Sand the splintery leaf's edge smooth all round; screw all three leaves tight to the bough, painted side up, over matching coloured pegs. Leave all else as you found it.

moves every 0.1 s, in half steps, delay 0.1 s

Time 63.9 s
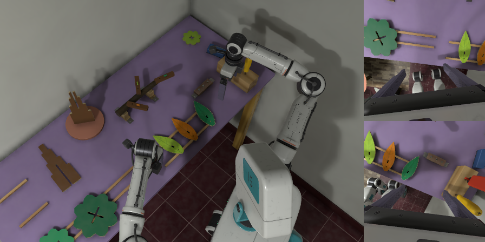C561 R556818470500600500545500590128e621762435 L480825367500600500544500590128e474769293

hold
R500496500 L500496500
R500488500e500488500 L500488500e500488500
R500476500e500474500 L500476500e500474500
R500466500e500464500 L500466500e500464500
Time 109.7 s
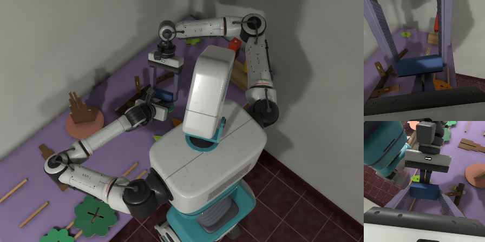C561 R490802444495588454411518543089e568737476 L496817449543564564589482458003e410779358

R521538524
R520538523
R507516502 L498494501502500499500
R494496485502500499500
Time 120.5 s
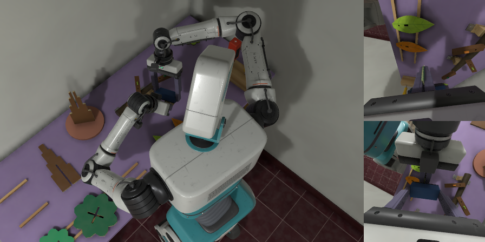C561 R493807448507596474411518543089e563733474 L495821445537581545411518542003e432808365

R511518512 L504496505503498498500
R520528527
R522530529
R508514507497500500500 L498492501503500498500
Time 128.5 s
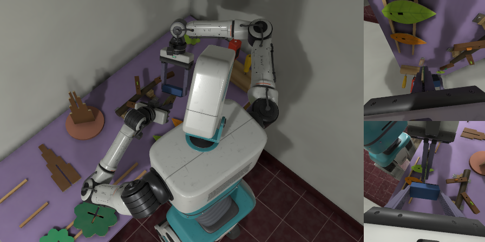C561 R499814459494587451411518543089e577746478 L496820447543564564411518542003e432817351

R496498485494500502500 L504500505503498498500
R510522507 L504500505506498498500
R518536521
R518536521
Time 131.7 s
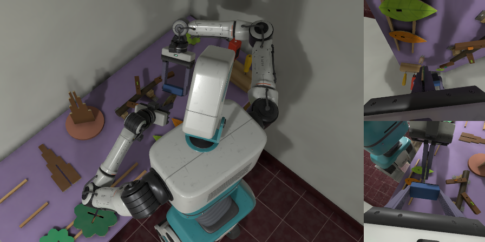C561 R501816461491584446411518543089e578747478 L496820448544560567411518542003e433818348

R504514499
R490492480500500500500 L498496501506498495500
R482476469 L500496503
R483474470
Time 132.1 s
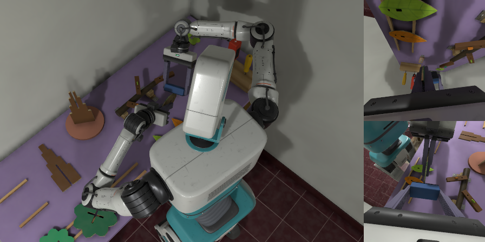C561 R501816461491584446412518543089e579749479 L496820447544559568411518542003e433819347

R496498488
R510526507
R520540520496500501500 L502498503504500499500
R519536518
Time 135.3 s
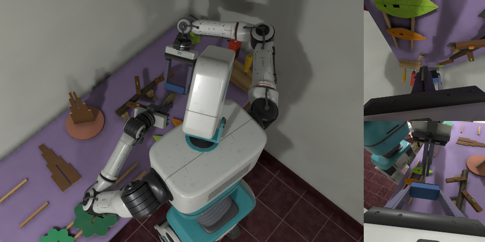C561 R502817463487579440411518543089e580751479 L496820448545553572411518542003e434821343

R491484482492500503500 L502492503515498494500
R484470472494500502500 L501494502
R482472473494500502500 L502498503505498496500
R494494489492500503500 L505500506508498497500
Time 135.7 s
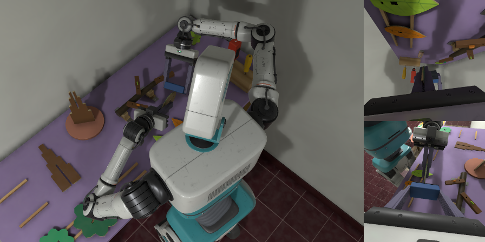C561 R501813462486577437411518543089e581751479 L496819448545548575411518542003e434822339

R505514504489502506500 L505500506511498494500
R512530509491502504500
R513532508 L502496503506500498500
R501508494494500502500 L502494503509498496500
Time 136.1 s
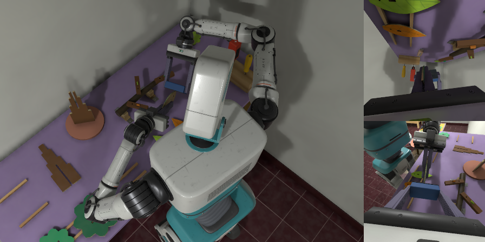C561 R502816463482572433411518543089e582754479 L496819449545545577411518542003e435823337

R490482483491502504500 L502492503514496492500
R485468476 L502494503511498494500
R485468476494500502500 L504500505506500498500
R492486486486502505500 L505500506511498494500
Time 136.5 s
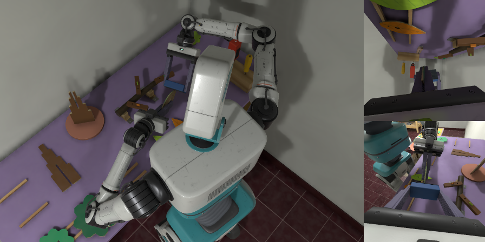C561 R501811462480570431412518543089e582754479 L496818449545538581411517542003e436824333

R500508497480502510500 L506500505517496490500
R507526502483502508500 L506498505512498493500
R510534503
R502512496
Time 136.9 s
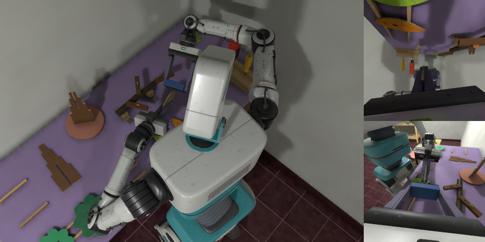C561 R501813463476561424411518543089e582758479 L497818449545530584411518542003e439826328

R493488488
R492484486 L503500500503500498500
hold
hold
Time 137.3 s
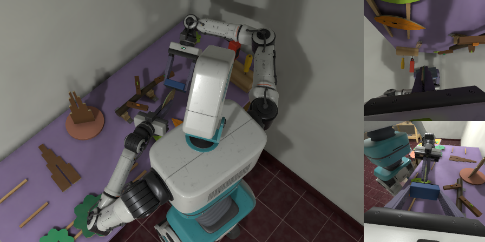C561 R501812463476561425412518543089e583757479 L496817449546527585411518542003e439826327

R496500491
R494498489500498500500 L504508502496500501500
R491494482509498496500 L506510501486502505500
R489492478515496494500 L506510501482504509500
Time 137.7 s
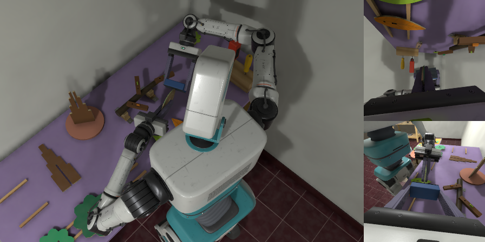C561 R501811463477563426412518543089e582757479 L496817449545529584411518542003e439826327

R494498485500498500500 L505504504495502504500
R501512494483502508500 L506502508511498494500
R507528500483502508500 L508500507512498493500
R510534500
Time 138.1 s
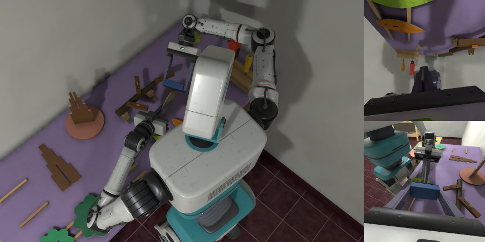C561 R501811462476562425411518543089e582757479 L496818449545531584411518542003e438826329

R500512493
R492488486502500499500 L502496503
R491486484 L504498502503500498500
hold
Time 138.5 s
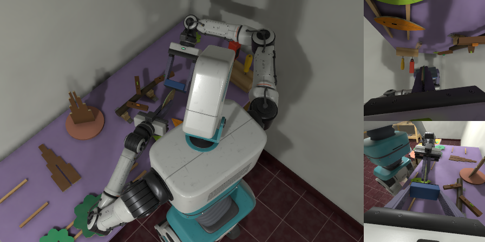C561 R501812463476562425412518543089e583758479 L496817449545527585411517542003e439826327

hold
L506506505
R496498488
R499496496
R502494503497500502500 L506506505500500500500
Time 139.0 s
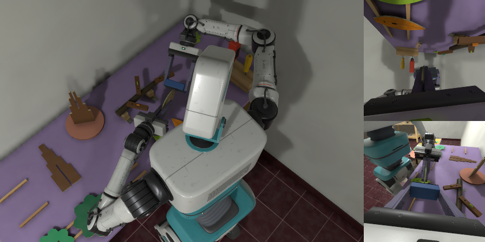C561 R501812463476562425412518543089e583758479 L496817449545527585411518542003e439826327

R501506502486502508500 L506506505511498494500
R501516494476504511500 L504504502519496488500
R496508488483504508500 L502498499514496492500
R490492483e503494500
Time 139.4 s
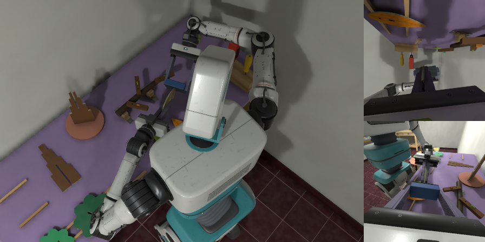C561 R502813463471551419411518543089e583762479 L497817450545517588411518542003e441827324

R486474481500498500500
R486466481 L502504503500502500500
R492490486496500501500 L505506506500502500500
R501522492492500503500 L506506505500500500500
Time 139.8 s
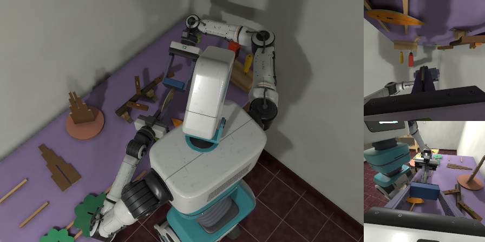C561 R500808462471551419411518543089e583760479 L496816449545513589411518542003e441828322

R506540495
R508542497 L504496505502500499500
R500512493
R492480489
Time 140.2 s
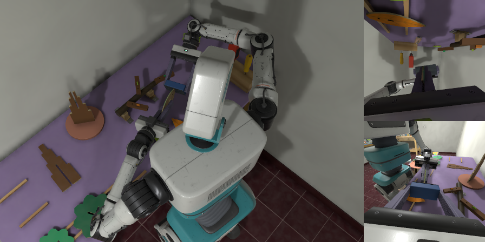C561 R501814462470548417411518543089e583763479 L497817449545514588411518542003e441828322

R486462485
R484462482
R493490488 L504506505
R501522492
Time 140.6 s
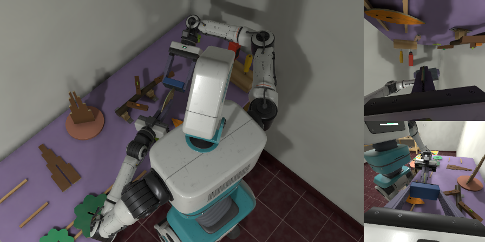C561 R500808461471550418411518543089e583760479 L496816449544511589411518542003e441828321

R508540497
R509544498
R500512493
R490478487
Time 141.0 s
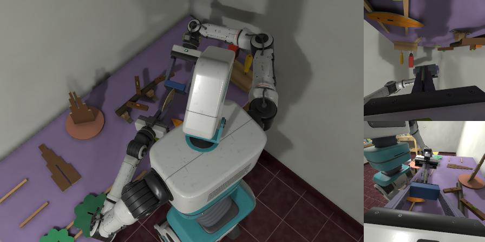C561 R501814462470547417411518543089e583764479 L496817450544514588411518542003e441828322

R485462484
R484462482
R493490488
R501522492
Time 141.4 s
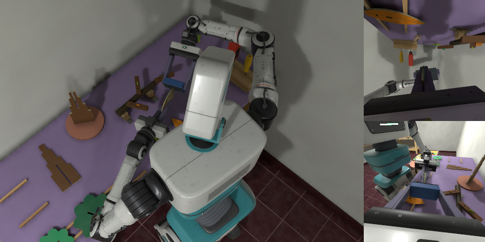C561 R500808462471549418411518543089e583761479 L496816449544511589411518542003e441828321

R508540497
R509542498
R500512493e502498499
R490482487e502480499
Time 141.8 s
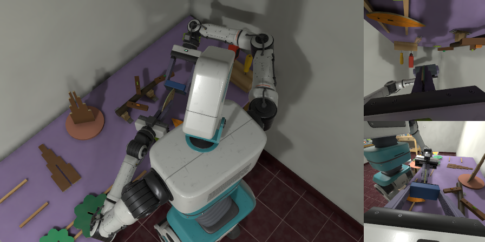C561 R502814462470547417411518543089e583764479 L496817450545514588411518542003e441828322

R490480487e502486499
hold
R494498489
hold
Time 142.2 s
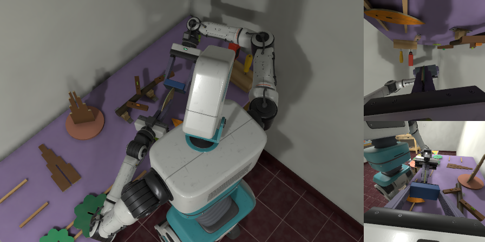C561 R501812462471549418411518543089e583762479 L496816450544511589411518542003e441827321

R493494488
R489480486
R485468484
R492492486
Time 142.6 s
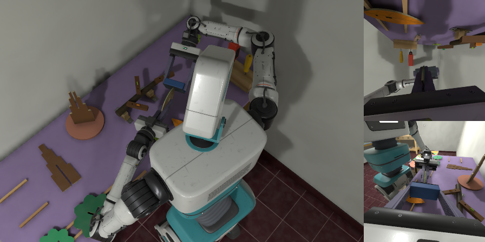C561 R500809462471549418411518543089e583761479 L496816449544511589411518542003e441827321

R501524492
R508542497
R509542498
R498512491
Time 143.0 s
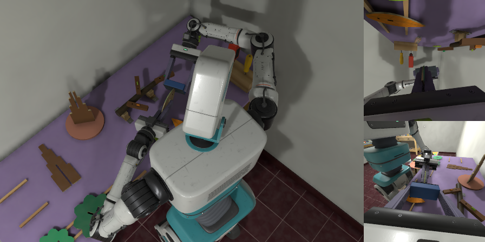C561 R501813462470548417411518542089e583763479 L496817450544514588411518542003e441827321

R489478486
R485462484
R484460482
R493490488
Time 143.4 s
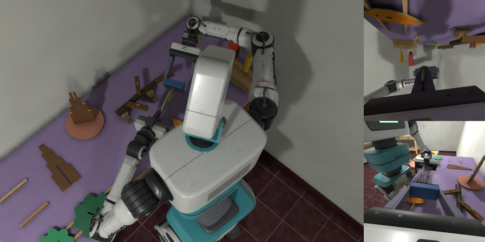C561 R500809462471549418411518543089e583761479 L496816449544511589411518542003e441827321

R501524492
R506542495
R508542497
R501512492
